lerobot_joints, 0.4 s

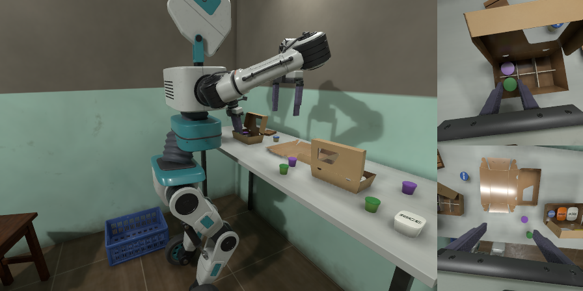R joints 120 45 -97 109 -65 97 -116, 398 -188 233, 0 0 -100, 0 -100 0, 128. L joints 82 57 -90 133 67 -86 80, 390 207 43, 26 2 -97, 5 -100 0, 41. Torso joints 308. Base. Camera -257 -946 390, 38 87 -31, 91 -41 -1
{"right_j1.pos": 120.2, "right_j2.pos": 45.2, "right_j3.pos": -97.0, "right_j4.pos": 109.0, "right_j5.pos": -65.2, "right_j6.pos": 96.9, "right_j7.pos": -115.9, "right_grip.pos": 100, "left_j1.pos": 81.9, "left_j2.pos": 56.8, "left_j3.pos": -90.0, "left_j4.pos": 133.1, "left_j5.pos": 67.4, "left_j6.pos": -85.6, "left_j7.pos": 80.3, "left_grip.pos": 32, "t1.pos": 308.3, "forward.pos": 0.0, "left.pos": 0.0, "turn_left.pos": 0.0}

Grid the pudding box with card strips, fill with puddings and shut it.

{"right_j1.pos": 114.9, "right_j2.pos": 55.9, "right_j3.pos": -98.7, "right_j4.pos": 120.8, "right_j5.pos": -76.7, "right_j6.pos": 89.9, "right_j7.pos": -124.7, "right_grip.pos": 69, "left_j1.pos": 88.9, "left_j2.pos": 59.6, "left_j3.pos": -87.0, "left_j4.pos": 132.5, "left_j5.pos": 77.1, "left_j6.pos": -88.4, "left_j7.pos": 76.0, "left_grip.pos": 55, "t1.pos": 307.9, "forward.pos": 0.0, "left.pos": 0.0, "turn_left.pos": 0.0}
